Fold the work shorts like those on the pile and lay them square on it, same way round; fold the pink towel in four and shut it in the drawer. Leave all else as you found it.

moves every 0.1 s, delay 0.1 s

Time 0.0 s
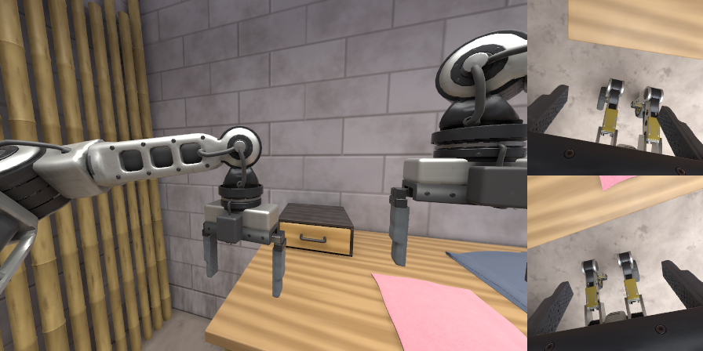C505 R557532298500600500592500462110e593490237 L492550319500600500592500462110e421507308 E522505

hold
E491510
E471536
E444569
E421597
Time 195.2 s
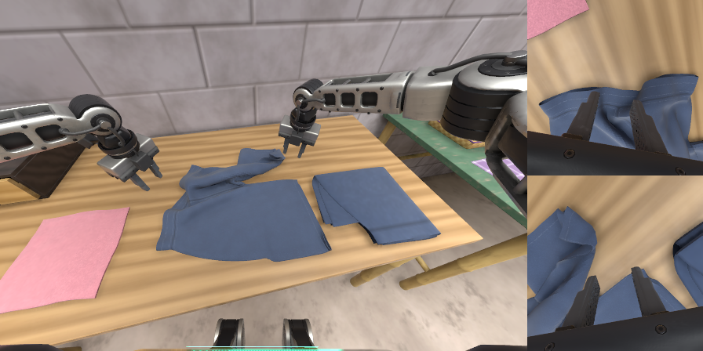C548 R525600367495598517592511463040e573525305 L421597332498600508540493591039e379532271 E500548

R495494511503517503500
R495496511503516503500
R497498507502510502500
hold
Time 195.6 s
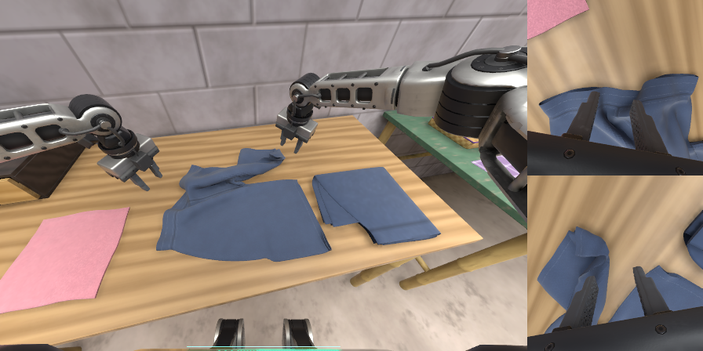C548 R523597372495597523579517442044e570524306 L421597332498600508540493591039e379532271 E500548

hold
R500500500
B500500501
B500500511
B500500528
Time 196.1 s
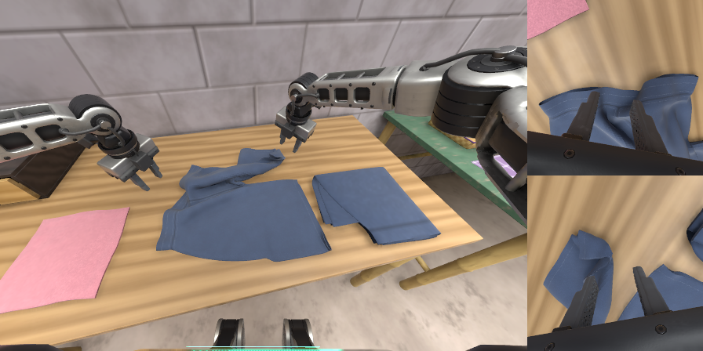C548 R523597373495597523578518440044e569524306 L421597332498600508540493591039e379532271 E500548

L499500499 B500500544
R498500500 L498500499 B500500551
B500500547
B500500532
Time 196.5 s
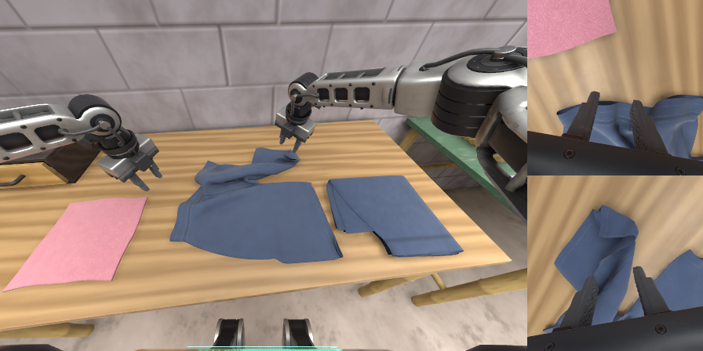C548 R523597373495597523578518440044e569524306 L421597332498600508540493591039e379532270 E500548

B502500513
R502500500 L502500501 B512500501
R502500500 L502500501500500500500 B525500498
B533500499
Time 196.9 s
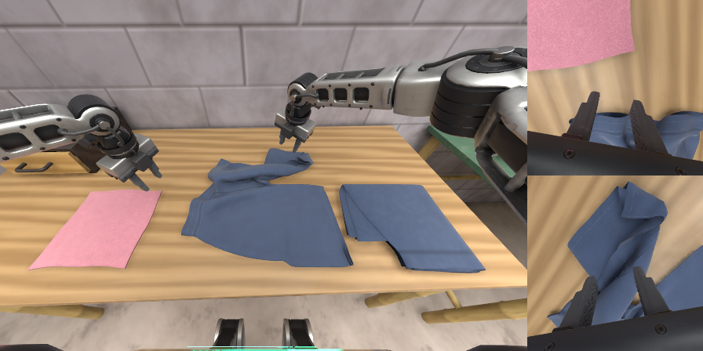C548 R523597373496597524578518440044e569524307 L421597332498600509541493591039e379532271 E500548

L499502502 B530500500
B516500500
hold
hold
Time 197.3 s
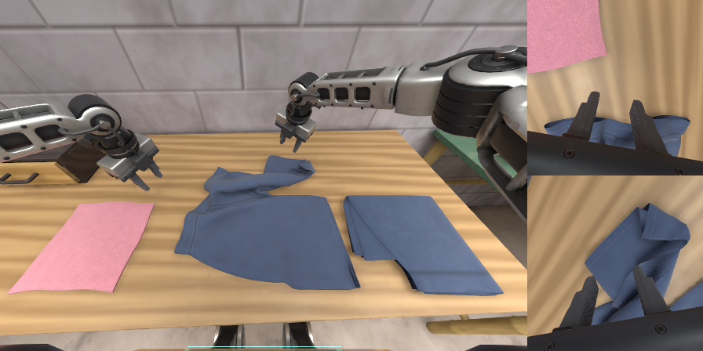C548 R523598372495597523578518440044e569524305 L421598332498600508540493591039e379532270 E500548

L500499499
hold
hold
hold
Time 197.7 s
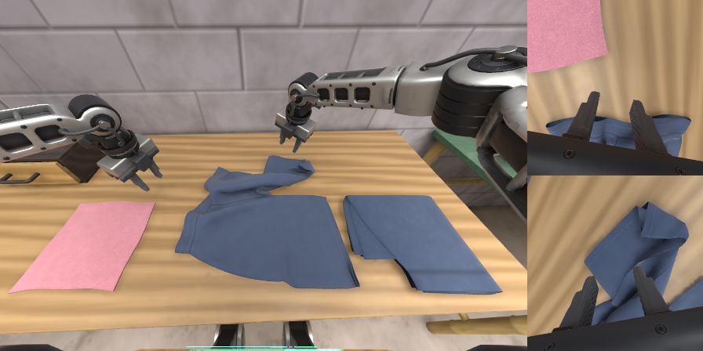C548 R523597372495597523578518440044e569524306 L421597332498600508540493591039e379532270 E500548

hold
hold
hold
R500499500e500501500 L500499500e500502500
Re501503499 Le500505499
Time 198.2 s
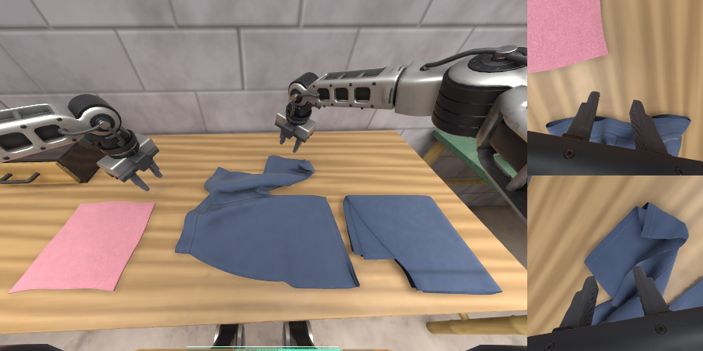C548 R523597372495597523578518440044e569524306 L421597332498600508540493591039e379532270 E500548

Re502505499 Le499508499
Re502507499 Le499511499
Re501508499 Le499513500
Re501510498 Le499514499
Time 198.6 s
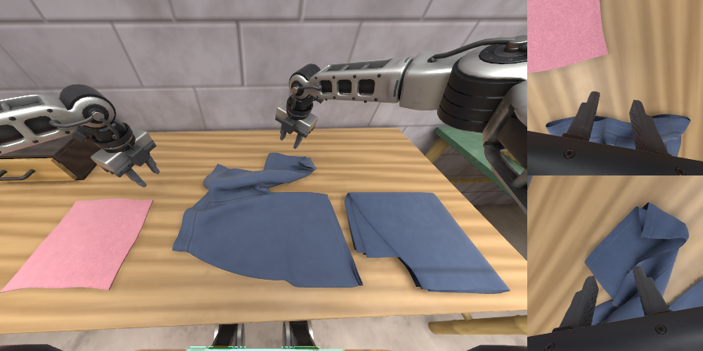C548 R523592372495597524578518440044e570521306 L421592332498600508540493591039e379530270 E500548

Re502510498 Le500514499
Re501510498 Le500514500
Re501509498 Le500514500
Re500509499 Le500513500
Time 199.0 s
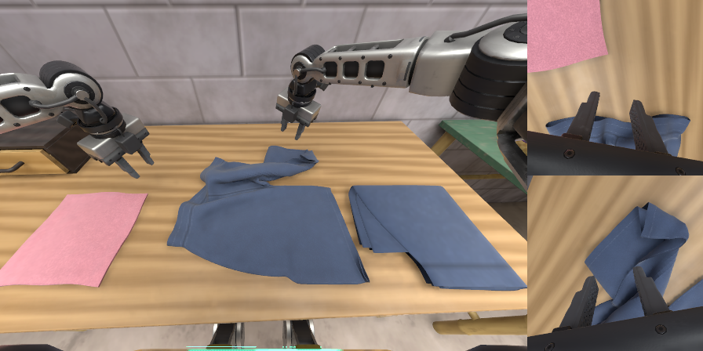C548 R523583373495597524578518440044e571516305 L421583332498600509540493591039e378527270 E500548

R500500500e500508499 L500501500e500510500
Re500507499 Le499508501
R500501500
hold
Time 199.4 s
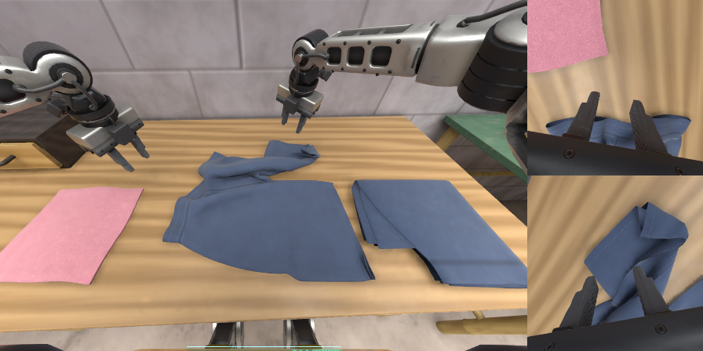C548 R523577372495597523578518440044e571514304 L421577332498600509540493591039e378526270 E500548

hold
hold
R505501500499508501500 L511501509499501500500
R509501499498516501497 L521501518
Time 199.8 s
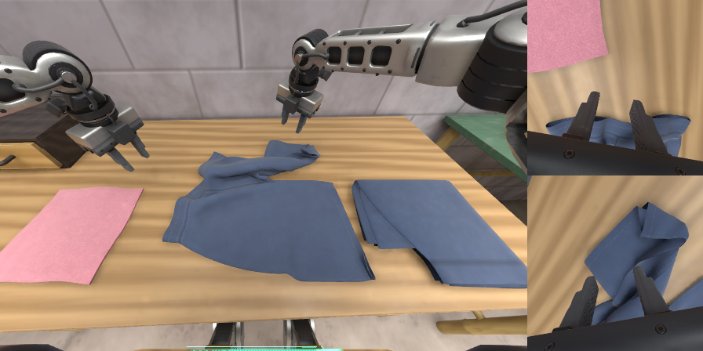C548 R523577372496597523577518439044e571514305 L421578332498600508541493591039e379527270 E500548

R511502499497519502500 L526502523499501500500
R510502498497519502500 L524502522499501500500
R510502498498519502500 L523502520498502500500
R510502499498519502500 L522503520498502500497
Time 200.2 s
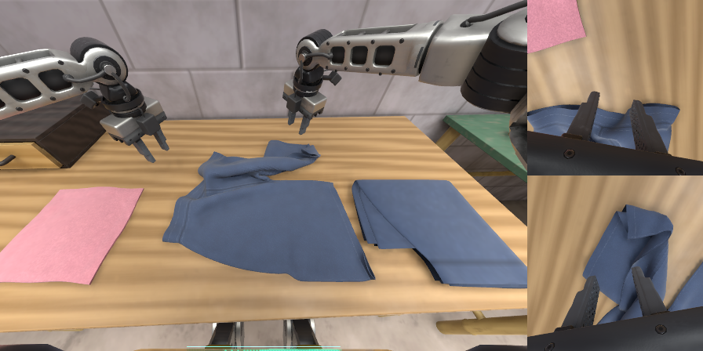C548 R527578372499598520557517419041e572514304 L432578341498600506542495591039e386526281 E500548

R509503499497518502500 L521504519
R508504499497518501500 L521504519499501500500
R508504498498519501500 L520504518499502500500
R508504498498519502497 L519505517499502500500
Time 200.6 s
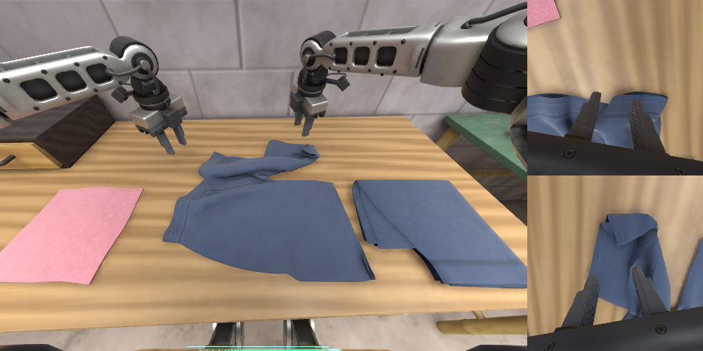C548 R531579371502599517532515407041e572514304 L441580350498600503544498590036e395527291 E500548

R508505498498519502500 L517506516499502500500
R507505499497519502500 L517506516
R506506499497518502500 L516507515499501500500
R505506499497518502500 L514507514499501501500
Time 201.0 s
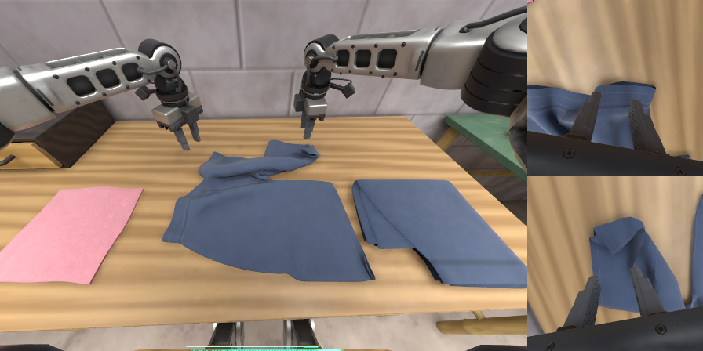C548 R534581371503599513504512401038e572515304 L449582356498600502546499589036e404528297 E500548

R505506499498519501500 L513507513499502501500
R505506499498519501500 L512507512499502500497
R504506499498518502500 L511508511499502500500
R504507499497518502497 L510508511499501500500
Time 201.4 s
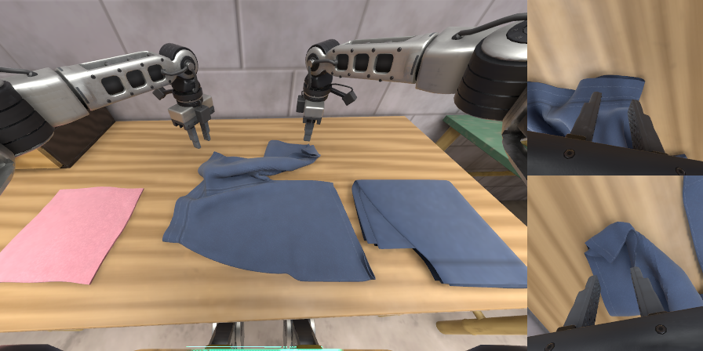C548 R536584370503600508476509403038e572517305 L454585362498600499548502587033e413529302 E500548

R504507499497519502500 L509508510499501500500
R503507499498519502500 L507509509499502500500
R502507499498519502500 L506509508499502500500
R502508499498519501500 L505509507498501500500
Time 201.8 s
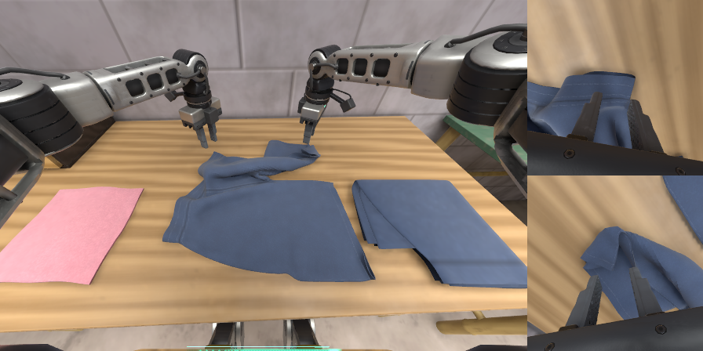C548 R538587370502600504450504413035e571519305 L458589366498600498551503586033e421531305 E500548

R501509499497519501500 L504509506498501500500
R500508499497517502500 L502510505
R500509500499510501500 L501510505500501500500
R500511501500504500500 L500512504
